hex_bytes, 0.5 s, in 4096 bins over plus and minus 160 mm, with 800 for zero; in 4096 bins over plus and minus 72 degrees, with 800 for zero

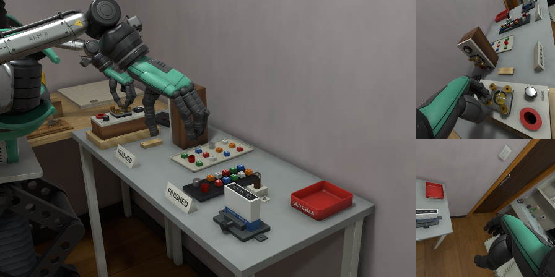R -67 302 766, 1 100 -1, 98 -1 -19, 60, tips 15 9 124, 21 84 125, 4 84 125, -12 85 122, -27 87 109. L -322 528 1614, -1 100 -1, -98 0 22, 8, tips 15 -35 124, 24 -58 125, 6 -58 125, -10 -42 56, -22 -41 51. Base. Camera 645, -1 39 92, 100 3 0

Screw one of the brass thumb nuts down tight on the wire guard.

8008008008008008005EC8008008008008008008008008008008008008008008007EC7FF7FC7F87F0E21FFF800800800800800800800800800800800800800800800800800800
